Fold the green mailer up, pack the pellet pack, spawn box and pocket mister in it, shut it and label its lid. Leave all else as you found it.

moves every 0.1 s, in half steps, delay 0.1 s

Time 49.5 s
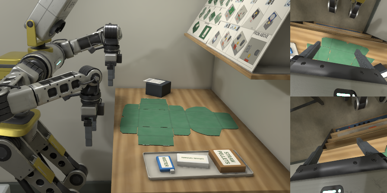C518 R459618497500600500497500600110e401575455 L468593585500600500498500600110e463549655

hold
B500500497
B500500490
B500500480
B500500470
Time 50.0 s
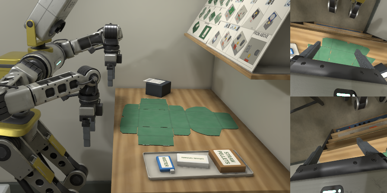C518 R457618495500600500500500600110e400575455 L469593583500600500500500600110e464549654

R498500499 B500500461
B500500452
L500500497 B500500444
B500500437
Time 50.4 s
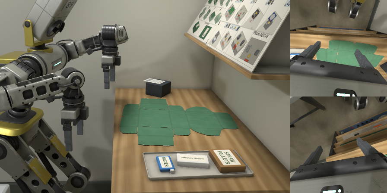C518 R445618486500600500513500599110e384576454 L468593572500600500513500599110e472549645

R498500499 B500500432
B500500428
B500500425
B500500422
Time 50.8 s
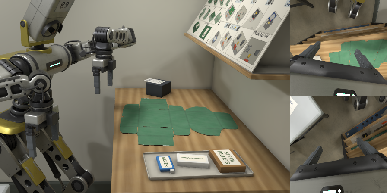C518 R422618475500600500533500594110e357576456 L463593554500600500534500594110e482549625

B500500421
B500500422
B500500425
B500500428
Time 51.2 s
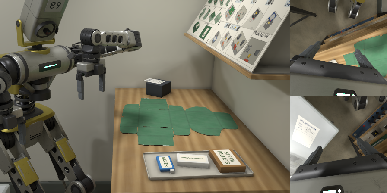C518 R394618469500600500555500583110e327576466 L453593535500600500555500583110e489549600

B500500432
B500500437
B500500444
B500500452
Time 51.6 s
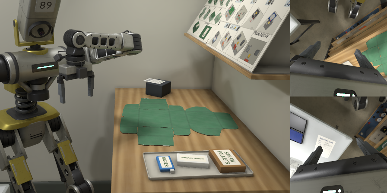C518 R371618469500600500571500570110e303576481 L441593522500600500571500570110e490549577

B500500460
L502500501 B500500469
R503500500 B500500479
B500500489
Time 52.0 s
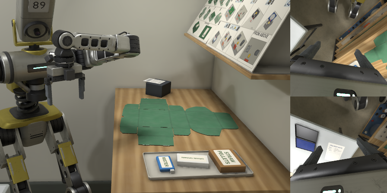C518 R358618471500600500579500562110e290576492 L434593516500600500579500562110e488549563

B504500497
B517500501
B533500501
B543500500
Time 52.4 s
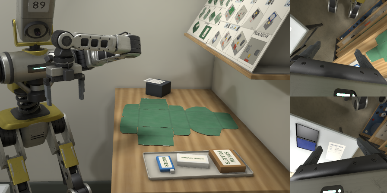C518 R359618468500600500579500561110e291576491 L436592512501600500579500561110e489549559

B542500499
B532500500
B516500500
B503500503
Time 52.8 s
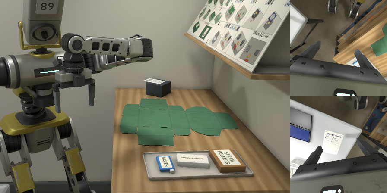C518 R370618454500600500579500561110e301576477 L447593498500600500579500561110e500549546

B497500509
B498500518
B500500527
R503500500 L503500500 B500500535
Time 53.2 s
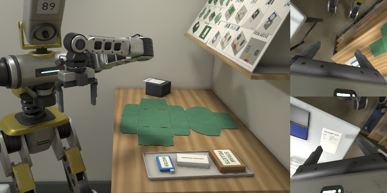C518 R374618454500600500577500564110e304576474 L449593501500600500577500564110e501549548

R503500500 L502500501 B500500542
B500500548
B501500554
B501500560
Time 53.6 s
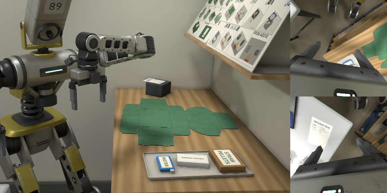C518 R390618452500600500567500574110e317575463 L457593509500600500568500574110e502549562

L502500501 B500500566
B500500571
R502500501 B500500574
B500500577
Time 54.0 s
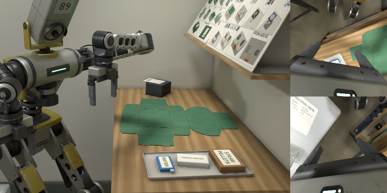C518 R414618453500600500550500586110e340575450 L469593523500600500551500586110e502549583

B500500579
B500500580
B500500581
B500500581
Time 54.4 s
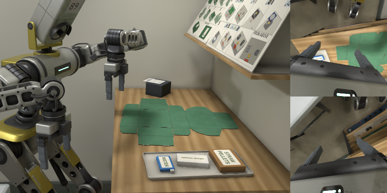C518 R442618461500600500528500596110e370575440 L477593542500600500528500596110e495549609

B500500579
B500500577
B500500574
B500500570
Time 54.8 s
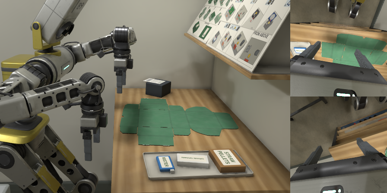C518 R466618476500600500504500600110e402575437 L481593563500600500504500600110e482549632

B500500566
B500500561
B500500555
B500500549
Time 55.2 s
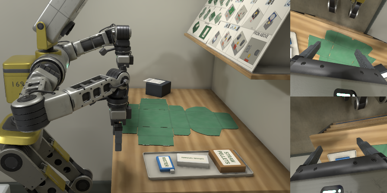C518 R483618492500600500484500599110e429575441 L480593580500600500484500599110e467549648

B500500542
R500500497 B500500534
B500500527
L500500497 B500500519
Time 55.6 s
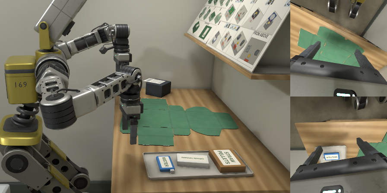C518 R492618502500600500472500596110e446575447 L478593590500600500472500596110e456549657

B500500510
R498500499
hold
hold
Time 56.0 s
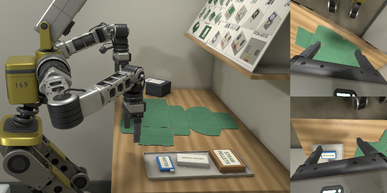C518 R493618505500600500470500595110e450575449 L478593592500600500470500595110e453549659

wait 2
R504500501501500498500
R510502503501498496500
R516502506502496491500
R522502508503494487500
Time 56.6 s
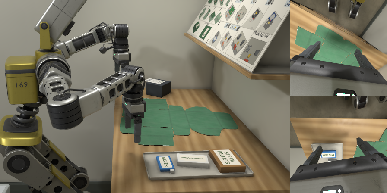C518 R495618505502600501469500595110e450575449 L478593592500600500470500595110e453549659

R532504512504494483500
R540502515505492478500
R545500518506488474500
R553496518507486470500
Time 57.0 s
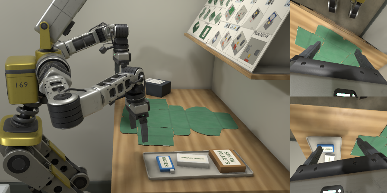C518 R501619508514599504464501593110e450575449 L478593592500600500470500595110e453549659

R558492521507484467500
R563486527505480463500
R566480530505476457500e502510501 Le500500500
R567472533503474453500e499514502
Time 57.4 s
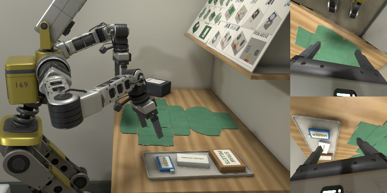C518 R514617513537592512453507588110e450575449 L478593592500600500470500595110e453549659

R564462539501470449500e498510499
R562454545501466446500e499510502
R554446551498462443500e498510499
R544438556495458438500e502510504
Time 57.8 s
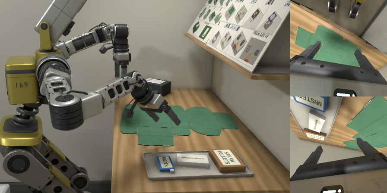C518 R528610521564572526440526576110e450577449 L478593592500600500470500595110e453549659

R531432563492456435500e500510500
R517428570490452434500e502512501
R500426574487448432500e502512501
R482426577484448429500e503508503
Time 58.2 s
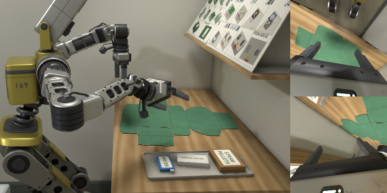C518 R535595535579539547439560552110e451578449 L478593592500600500470500595110e453549659

R462434578483446428500e503510500
R445440577480444425500e506510505
R431452572477444422500e506506502
R422464565475444421500
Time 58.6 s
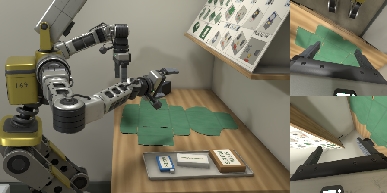C518 R528580552566506575467592521110e452579450 L478593592500600500470500595110e453549659

R418480554472446424500
R418490541473452427500
R418500535473454427500e512500505
R417510530473454427500e513494503
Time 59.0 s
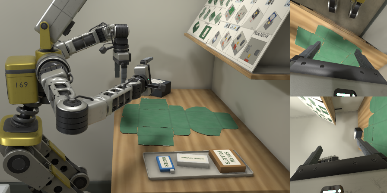C518 R510575564530495595522598498110e454580451 L478593592500600500470500595110e453549659

R418520520473454427500e513496506
R422534512471454429500e515500507
R426544503471454429500e513498506
R436554493470454430500e513496506
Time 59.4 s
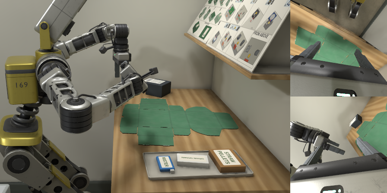C518 R491580568496509599572569496110e457580452 L478593592500600500470500595110e453549659

R445562485469452432500e515496504
R455566475469450432500e516492506
R466570466469450432500e513492506
R475572458468450433500e512492505
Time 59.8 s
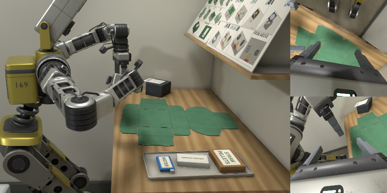C518 R479593565474540588596523518110e460578453 L478593592500600500470500595110e453549659

R487570450466450435500e512492508
R500562445464450438500e513490506
R509554442464452443500e513488506
R519546440466454447500e510488506
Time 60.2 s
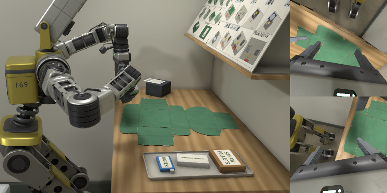C518 R476608554474574562583485553110e462576454 L478593592500600500470500595110e453549659

R526538438465456452500e509490502
R528528440465458457500e509490502
R529518444467464462500e507490504
R531510448467468467500e507492501
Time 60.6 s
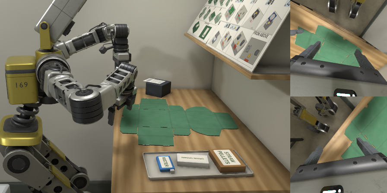C518 R481617541489594533552477582110e463574455 L478593592500600500470500595110e453549659

R530506452469472471500e507490504 Le499500502
R528502458474476475500e503492503
R525496464477480481500e502492504
R522494468479486485500e505492504
